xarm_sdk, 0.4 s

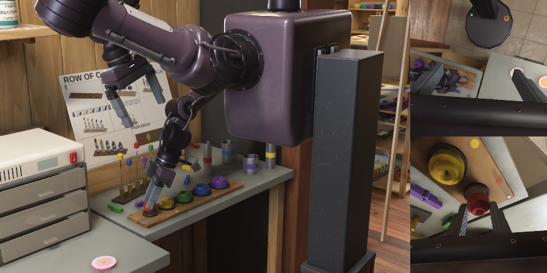R 440 59 51, 24 33 -91, -82 58 0, 34. L 297 201 370, -26 -27 -93, -8 96 -26, 110. Base. Camera -532 1008 654, 60 -75 -29, -78 -63 -1
right.set_servo_cartesian([439.6, 59.2, 51.0, -179.9, 24.2, -125.2])
right.set_gripper_position(262)
left.set_servo_cartesian([297.2, 200.8, 369.6, -164.2, -15.5, -179.7])
left.set_gripper_position(850)
base.move(0.0, 0.0, 0.0)

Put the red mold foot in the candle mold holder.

right.set_servo_cartesian([440.3, 57.1, 48.1, -179.9, 24.2, -125.3])
right.set_gripper_position(2)
left.set_servo_cartesian([297.1, 200.5, 369.7, -164.3, -15.5, -179.7])
